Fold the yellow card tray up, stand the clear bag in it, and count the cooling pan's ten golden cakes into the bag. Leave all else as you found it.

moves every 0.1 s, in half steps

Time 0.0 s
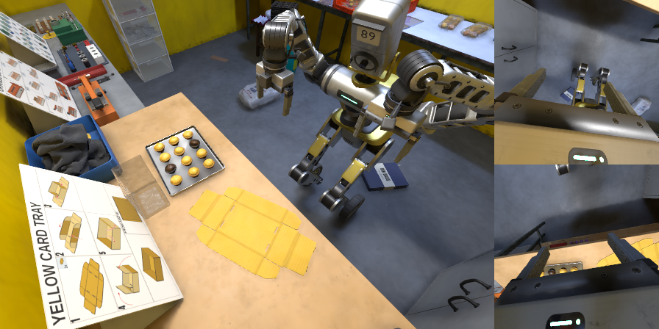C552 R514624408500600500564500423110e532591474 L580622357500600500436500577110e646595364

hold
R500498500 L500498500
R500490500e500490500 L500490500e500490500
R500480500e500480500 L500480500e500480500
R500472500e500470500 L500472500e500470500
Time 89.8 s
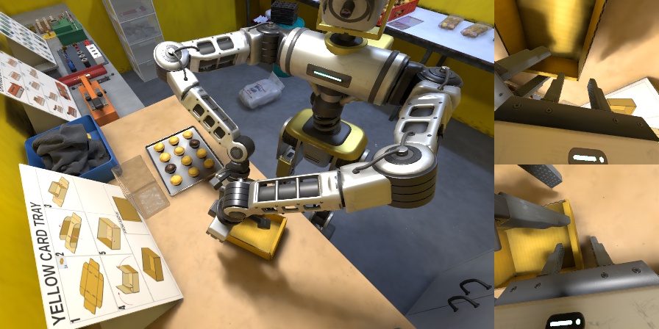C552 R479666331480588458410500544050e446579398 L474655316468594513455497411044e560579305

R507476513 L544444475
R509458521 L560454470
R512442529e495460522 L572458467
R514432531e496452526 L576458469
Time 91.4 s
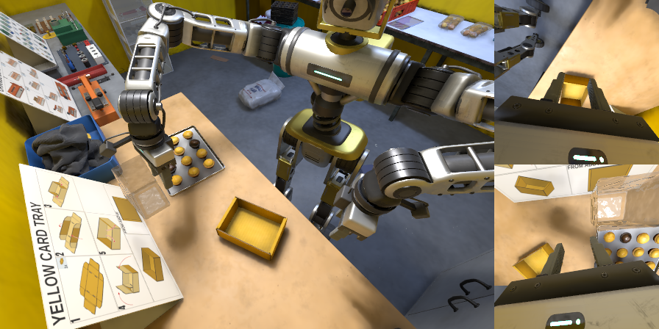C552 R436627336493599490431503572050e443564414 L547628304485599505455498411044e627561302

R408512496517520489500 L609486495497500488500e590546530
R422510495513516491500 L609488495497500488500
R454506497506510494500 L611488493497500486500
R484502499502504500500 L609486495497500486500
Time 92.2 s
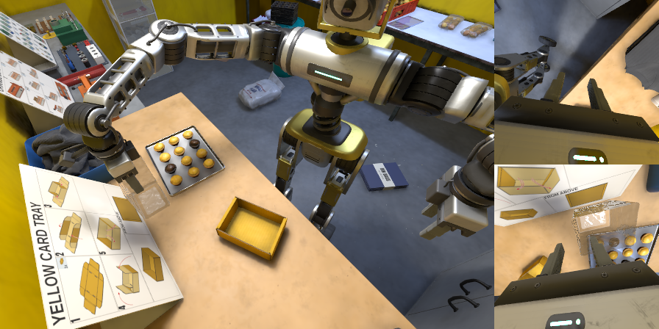C552 R420628336500600500440500580050e445569403 L589622302499600500454500411044e657584319

hold
hold
hold
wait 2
R500498500
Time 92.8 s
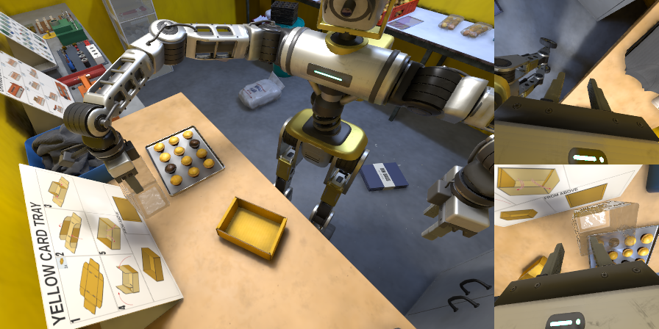C552 R420628336500600500440500580050e445569403 L589622302500600500454500411044e657584319

hold
hold
hold
R498532500500502500500
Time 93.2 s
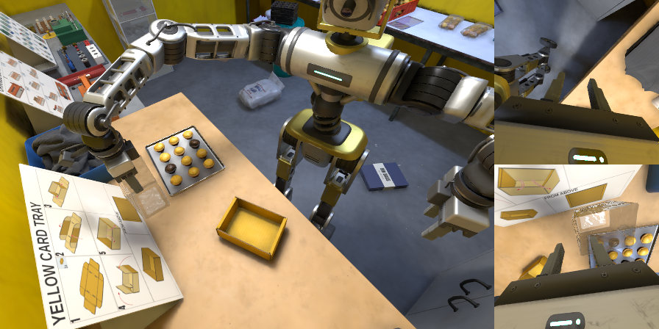C552 R420629336500600500440500580050e445569403 L589622302500600500454500411044e657584319

R498562500500504500500
R498576502 L500500500
R500568502
R500542500
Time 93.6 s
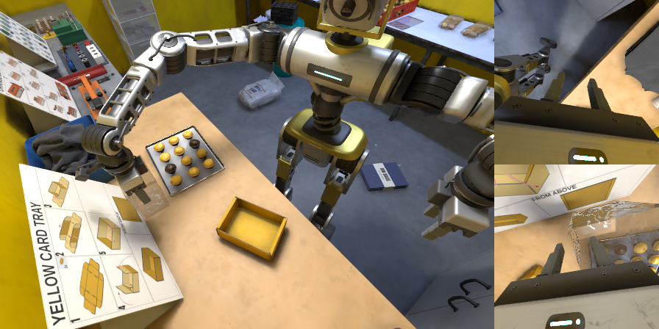C552 R420644336500600500441500581050e444576403 L589622302500600500454501411044e657584319

hold
R500500500
hold
R500500500500500500460
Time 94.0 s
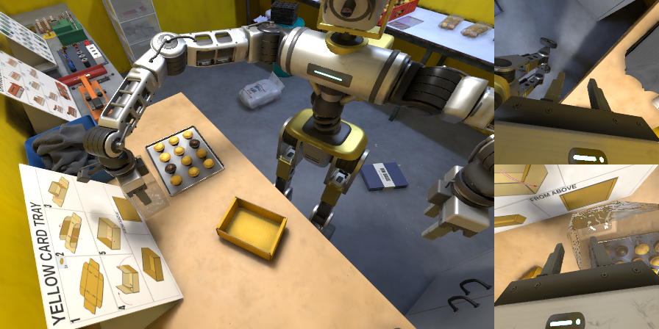C552 R420644336500600500441500581050e444576403 L589622302500600500454500411044e657584319

R500500500500500500460
R500502500500500500462
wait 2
R500500500
R500498500
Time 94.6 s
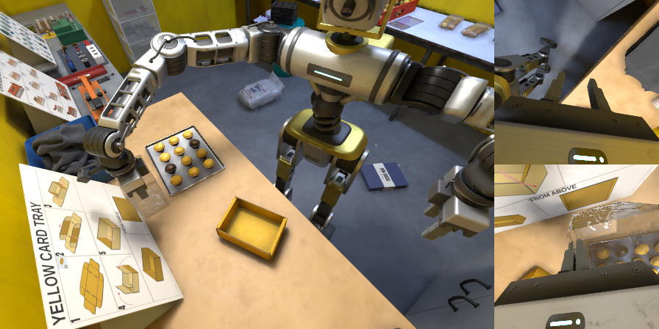C552 R420644336500600500441500581002e444577403 L589622302500600500454500411044e657584319

hold
R500498500
R500496500
R500490500
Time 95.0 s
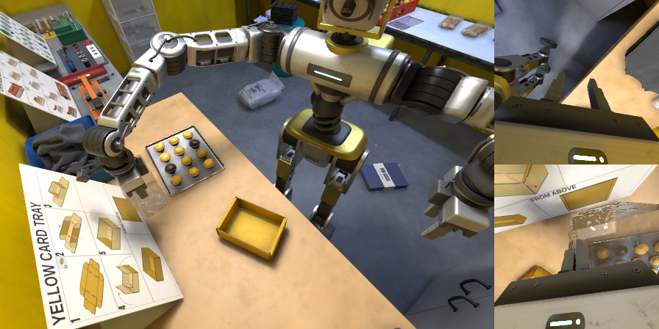C552 R420644336500600500441500581002e444576403 L589622302500600500454500411044e657584319

R500468500
R500442500
R500418500
R502410500
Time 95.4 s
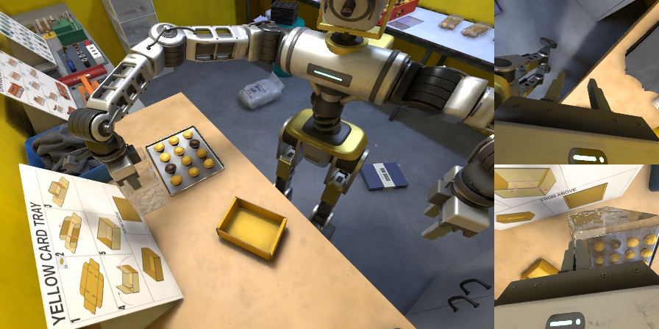C552 R419629336500600500441500581002e445571404 L589622302500600500454500411044e657584319

R502440498
hold
hold
hold
